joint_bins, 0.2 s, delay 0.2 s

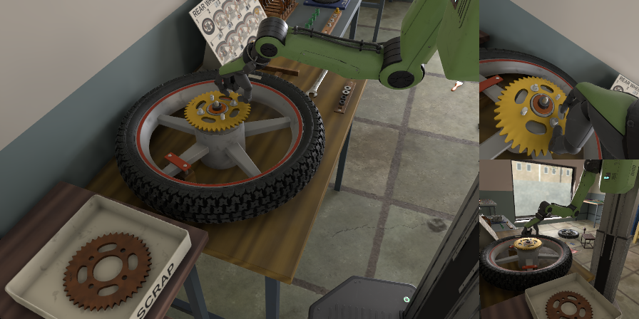R joints 5 16 102 -73 30, 509 -284 172, 1 2 -100, 90 -44 0, 16, tips 17 25 106, 17 68 107, 6 44 73, -10 40 65. Torso joints 896. Base. Camera 287 535 777, 19 -69 -70, -98 -21 -6

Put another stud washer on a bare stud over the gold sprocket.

115 141 143 125 141 36 128 129 128 128 127 128 128 128 128 128 128 128 128 128 128 128
